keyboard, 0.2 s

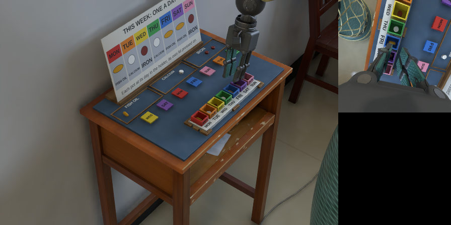R 187 1057 1373, -16 97 -21, -77 1 64, 23. Camera 1929, -1 66 75, 100 1 0

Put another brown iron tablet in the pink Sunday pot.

> a16 r1 w35
